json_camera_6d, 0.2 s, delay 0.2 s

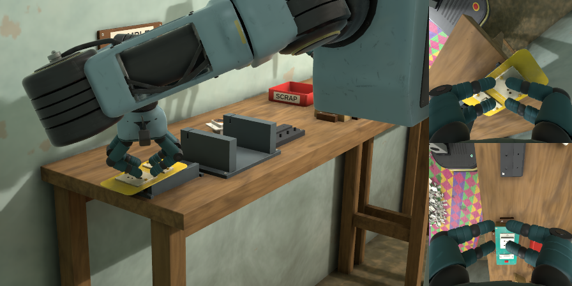R 264 -177 1501, 0 95 31, -79 -19 59, 14, tips 19 -15 109, 19 15 109, -19 15 109, -19 -15 110. L -119 56 1134, 2 89 46, -99 9 -13, 12, tips 19 14 109, 19 -14 109, -19 -15 109, -19 14 109. Base. Camera 434, 0 -95 -31
{"right": {"position": [0.264, -0.177, 1.501], "rotation": [-0.616, 0.242, -0.750, -0.788, -0.192, 0.585], "gripper": 0.014, "thumb": [0.019, -0.015, 0.109], "index": [0.019, 0.015, 0.109], "middle": [-0.019, 0.015, 0.109], "ring": [-0.019, -0.015, 0.110]}, "left": {"position": [-0.119, 0.056, 1.134], "rotation": [0.156, 0.455, -0.877, -0.987, 0.094, -0.127], "gripper": 0.012, "thumb": [0.019, 0.014, 0.109], "index": [0.019, -0.014, 0.109], "middle": [-0.019, -0.015, 0.109], "ring": [-0.019, 0.014, 0.109]}, "base": [0.000, 0.000, 0.000]}

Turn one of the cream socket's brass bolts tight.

{"right": {"position": [0.264, -0.177, 1.501], "rotation": [-0.616, 0.241, -0.750, -0.788, -0.191, 0.585], "gripper": 0.013, "thumb": [0.019, -0.015, 0.109], "index": [0.019, 0.015, 0.109], "middle": [-0.019, 0.016, 0.109], "ring": [-0.019, -0.015, 0.110]}, "left": {"position": [-0.134, 0.062, 1.125], "rotation": [0.905, 0.222, -0.362, -0.420, 0.344, -0.840], "gripper": 0.012, "thumb": [0.019, 0.015, 0.109], "index": [0.019, -0.015, 0.109], "middle": [-0.019, -0.015, 0.109], "ring": [-0.019, 0.015, 0.109]}, "base": [0.000, 0.000, 0.000]}
